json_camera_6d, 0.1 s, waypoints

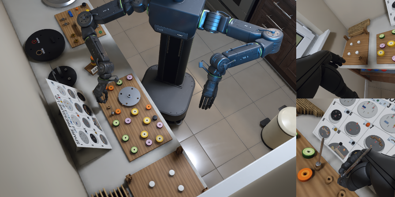R -249 12 1617, 20 62 76, -67 65 -36, 7, tips 13 27 104, 21 46 105, 5 48 105, -8 33 49, -18 34 45. L 269 -2 1365, -2 47 88, 34 -83 44, 81, tips 13 10 103, 18 -89 104, 3 -90 105, -11 -90 102, -24 -88 86. Base. Camera 1515, 2 -47 -88
{"right": {"position": [-0.249, 0.012, 1.617], "rotation": [0.715, 0.436, -0.546, -0.671, 0.649, -0.360], "gripper": 0.007, "thumb": [0.013, 0.027, 0.104], "index": [0.021, 0.046, 0.105], "middle": [0.005, 0.048, 0.105], "ring": [-0.008, 0.033, 0.049], "little": [-0.018, 0.034, 0.045]}, "left": {"position": [0.269, -0.002, 1.365], "rotation": [-0.941, -0.308, 0.142, 0.339, -0.829, 0.444], "gripper": 0.081, "thumb": [0.013, 0.010, 0.103], "index": [0.018, -0.089, 0.104], "middle": [0.003, -0.090, 0.105], "ring": [-0.011, -0.090, 0.102], "little": [-0.024, -0.088, 0.086]}, "base": [0.000, 0.000, 0.000]}

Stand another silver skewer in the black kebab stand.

{"right": {"position": [-0.282, -0.021, 1.623], "rotation": [0.675, 0.472, -0.567, -0.714, 0.612, -0.340], "gripper": 0.000, "thumb": [0.014, 0.036, 0.102], "index": [0.019, 0.041, 0.103], "middle": [0.005, 0.043, 0.103], "ring": [-0.008, 0.033, 0.049], "little": [-0.017, 0.034, 0.044]}, "left": {"position": [0.268, -0.003, 1.364], "rotation": [-0.941, -0.308, 0.143, 0.339, -0.829, 0.446], "gripper": 0.081, "thumb": [0.013, 0.010, 0.103], "index": [0.018, -0.089, 0.104], "middle": [0.003, -0.090, 0.105], "ring": [-0.011, -0.090, 0.102], "little": [-0.024, -0.088, 0.086]}, "base": [0.000, -0.001, 0.001]}
